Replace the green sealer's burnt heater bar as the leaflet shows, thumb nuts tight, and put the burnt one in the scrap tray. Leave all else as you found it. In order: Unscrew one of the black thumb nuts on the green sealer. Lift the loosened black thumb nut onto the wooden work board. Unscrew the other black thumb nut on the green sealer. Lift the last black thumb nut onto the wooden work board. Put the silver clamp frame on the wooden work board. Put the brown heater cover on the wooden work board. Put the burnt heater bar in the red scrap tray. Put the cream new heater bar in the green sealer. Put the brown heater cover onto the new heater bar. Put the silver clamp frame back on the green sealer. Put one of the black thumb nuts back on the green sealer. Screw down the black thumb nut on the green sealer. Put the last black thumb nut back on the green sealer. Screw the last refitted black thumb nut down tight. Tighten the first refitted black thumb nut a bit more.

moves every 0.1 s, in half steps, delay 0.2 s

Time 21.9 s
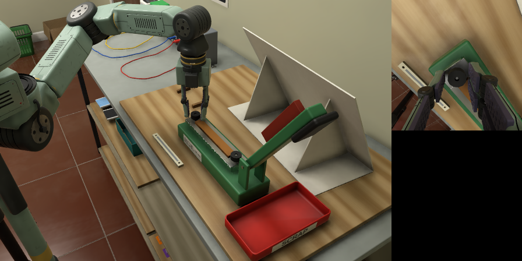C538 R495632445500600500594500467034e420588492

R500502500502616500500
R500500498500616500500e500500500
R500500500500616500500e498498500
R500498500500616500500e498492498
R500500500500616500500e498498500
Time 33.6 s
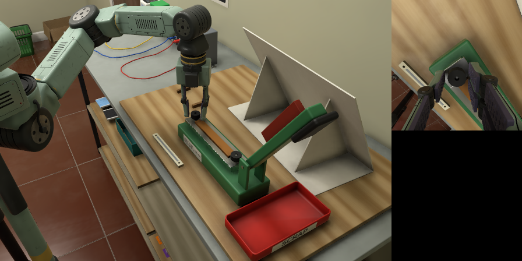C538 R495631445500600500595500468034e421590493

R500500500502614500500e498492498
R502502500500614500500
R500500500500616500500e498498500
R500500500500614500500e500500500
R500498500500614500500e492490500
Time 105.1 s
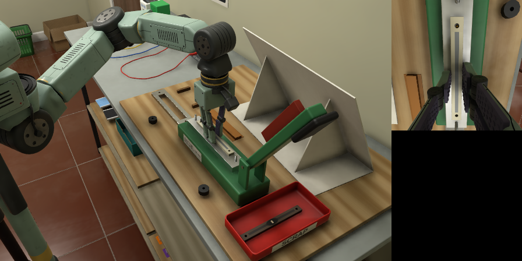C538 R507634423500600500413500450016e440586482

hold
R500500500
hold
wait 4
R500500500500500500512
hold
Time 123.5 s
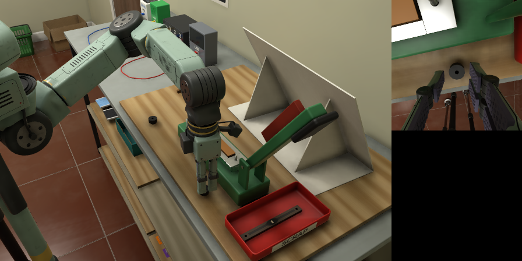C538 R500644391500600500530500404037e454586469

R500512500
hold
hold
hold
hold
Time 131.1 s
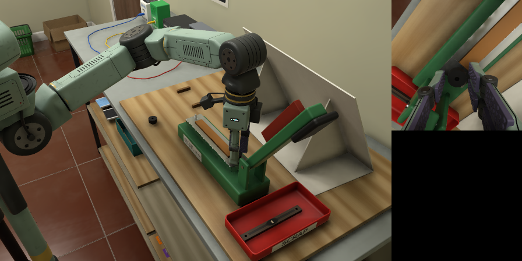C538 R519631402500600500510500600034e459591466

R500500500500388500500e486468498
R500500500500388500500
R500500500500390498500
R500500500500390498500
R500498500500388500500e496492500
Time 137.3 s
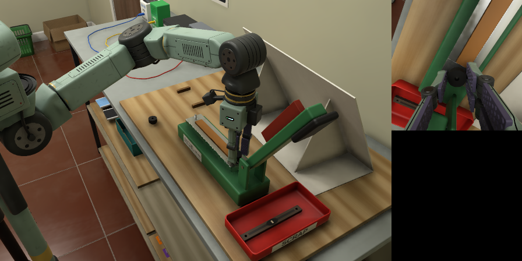C538 R519631402500600500548500588034e459591466

R500500500500390500500
R500500502500390500500
R500500500500388500500
R500500500500386500500
R500498500500388498500
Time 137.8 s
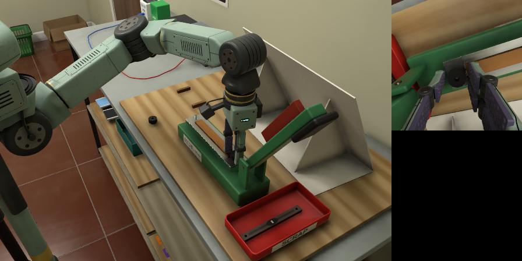C538 R519631402500600500461500592034e457585465

R500498502500390500500e496496502
R500500500500388500500
R500502500500388500500e504510502
R500498500500390500500
R500500500500390500500e498496500
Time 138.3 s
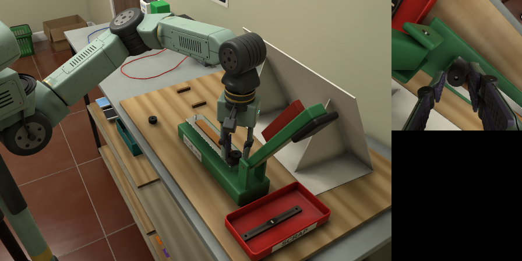C538 R519631402500600500401500515034e456582465

R500500500500388500500e500504502
R500500500500388500500
R500500500500388500500e502506502
R500498500500388500500
R500502500500390500500e502506502
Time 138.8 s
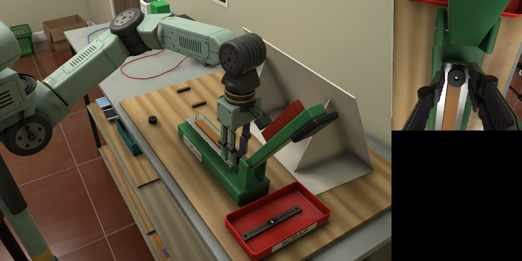C538 R519631402500600500435500424034e456582465

R500500500502390500500e502506500
R500500500500388500500
R500500500500388500500e500500500
R500500500500388500500
R500502500500390500500e502504500
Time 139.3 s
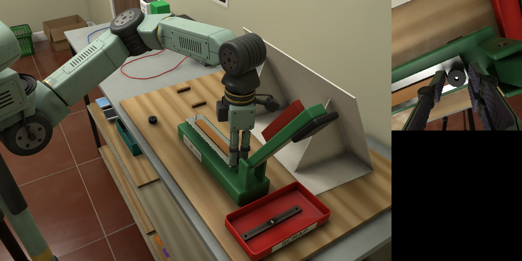C538 R519631402500600500530500405034e455582465

R500498500500388500500e502504500
R500500500500390500500e502502500
R500500500500390500500e502504500
R500500500500394500487
R500500500500410500500
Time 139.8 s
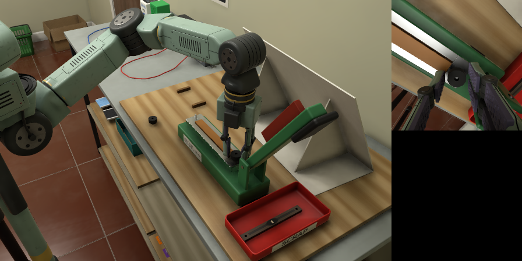C538 R519631402500600500597500475034e456582465

R500498500500434500500e496486496
R500500500500464500500
hold
hold
R502500500500546500500
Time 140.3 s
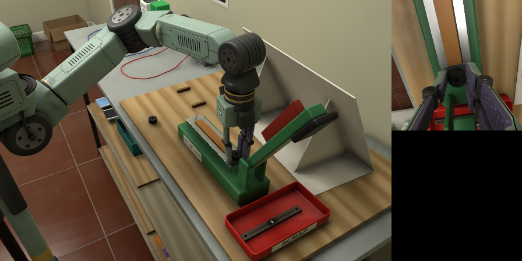C538 R519631402500600500594500535025e455580465

R502500500500592500500
R502500500500610500500
R502500500500612500500
R500500500500612500500
R500500500500614500500
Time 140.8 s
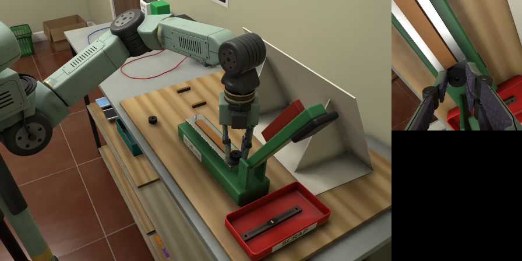C538 R519631402500600500597500475025e457585465

R500500498500612500500e514534502
R500500498500614500500
R500500498500610500500e504510500
R500500500500610500500e498494500
R500500500500610500500
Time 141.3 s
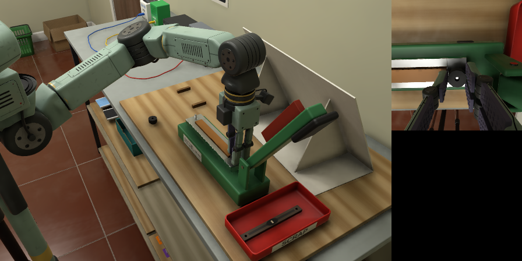C538 R519631402500600500528500404025e459591466

R500500500500612502500e500500500
R500500500500610502500e498492498
R498500500500612500500
R498500500500612500500
R498500500500612500500e500498500
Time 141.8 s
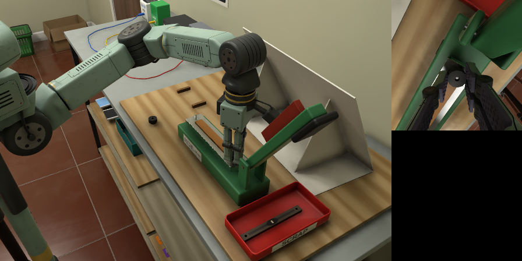C538 R520631402500600500434500425025e459591466

R498500500500612500500
R500500500500612500500e500502500
R500500500500610500500e498492498
R500500502502610500500
R500500502502610500500e502504500
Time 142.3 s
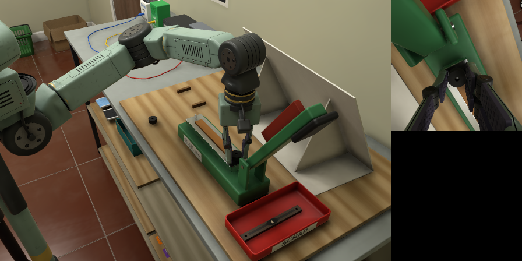C538 R519631402500600499402500517025e459591466

R500500502500610500500e498494500
R500500502500612500500
R500500502500612500500
R500500502500614500500e498496500
R500500502500612500500
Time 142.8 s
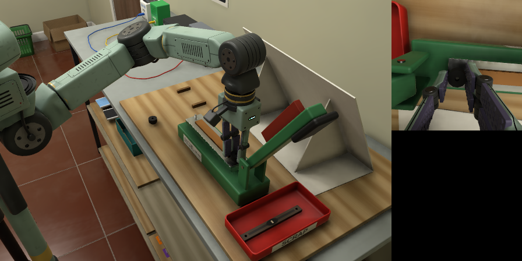C538 R519631402500600500462500592025e459592466

R502500502500610500500
R502500500500602500510
R502500500500544498509e500500500
R500500500500478498500
R498500500500428500500
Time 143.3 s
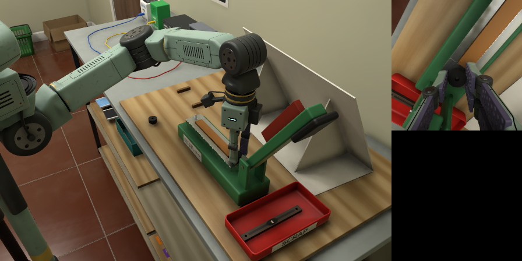C538 R519631402500600500552500585027e460593466

R500500500500402500500
R502500500500390500500
R500500500500386500500
R500500500500388500500
R500500500498388500500
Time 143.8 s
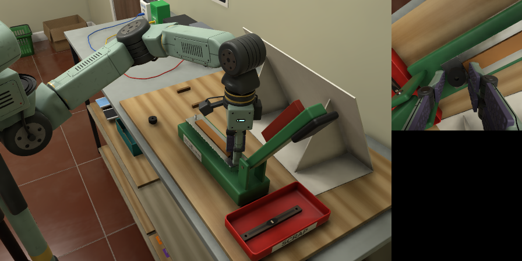C538 R519631402500600500480500598034e458587466

R500500500500388500500
R500500500500388500500
R500500500500390500500e498496500
R500498502500390500500
R500500502500390500500e502508504
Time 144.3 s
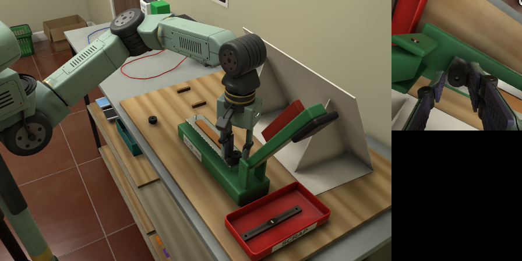C538 R519631402500600500406500534034e456582465

R500498500500388498500
R500502498500388500500e498498500
R500500500500388500500e502504500
R500500500500390500500
R500500500500388500500e502506502
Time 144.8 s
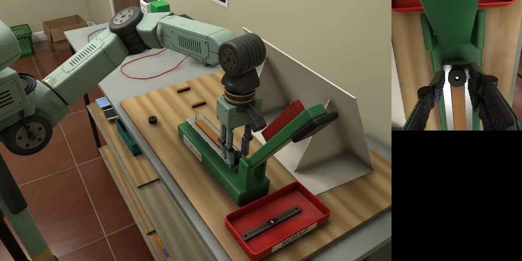C538 R519631402500600500421500439034e456582465

R498500500500388500500
R500502500500388500500e502508502
R500498500500390500500e502506500
R500500500500386500500
R500500500500386500500e500500500
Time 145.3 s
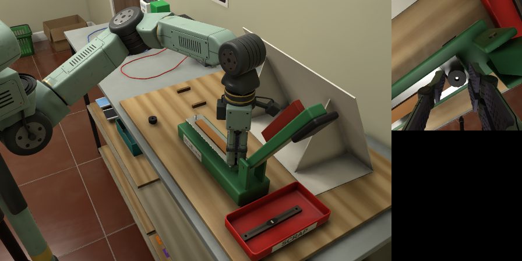C538 R519631402500600500510500400034e456583465

R500500500500388500500
R500502500500390500500e502506502
R500498500500388500500e502506502
R500500500500388500500
R500500500500394500487
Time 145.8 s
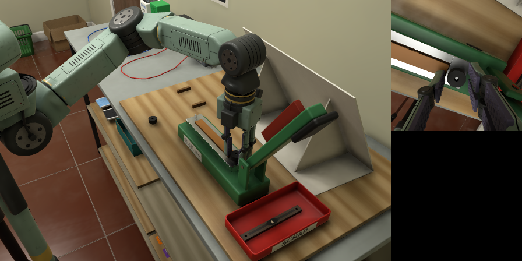C538 R519631402500600500590500456034e456583465

R500500500500410500500e494484496
R500500500500436500500e504512502
R500500500500466500500
R500500500500488500500
hold
